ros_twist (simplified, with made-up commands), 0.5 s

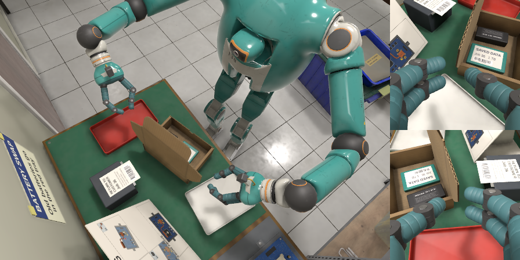R 566 -193 204, 28 75 -60, 95 -32 5, 20, tips 0 -19 145, 12 18 146, -12 18 146. L 578 186 199, 24 -75 -61, -95 -30 -1, 20, tips 0 19 145, 12 -18 147, -12 -17 147. Base. Camera 782 206 911, -38 -22 -90, -61 79 6

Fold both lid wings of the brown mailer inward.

right_twist: {linear: {x: -0.001, y: -0.007, z: -0.012}, angular: {x: 0.00, y: 0.09, z: -0.08}}
right_gripper: {position: 0.020}
right_thumb: {thumb_x: 0.000, thumb_y: 0.000, thumb_z: 0.000}
right_index: {index_x: 0.000, index_y: 0.000, index_z: 0.000}
right_middle: {middle_x: 0.000, middle_y: 0.000, middle_z: 0.000}
left_twist: {linear: {x: 0.000, y: 0.000, z: 0.000}, angular: {x: 0.00, y: 0.00, z: 0.00}}
left_gripper: {position: 0.020}
left_thumb: {thumb_x: 0.000, thumb_y: 0.000, thumb_z: 0.000}
left_index: {index_x: 0.000, index_y: 0.000, index_z: 0.000}
left_middle: {middle_x: 0.000, middle_y: 0.000, middle_z: 0.000}
cmd_vel: {linear: {x: 0.000, y: 0.000}, angular: {z: 0.000}}
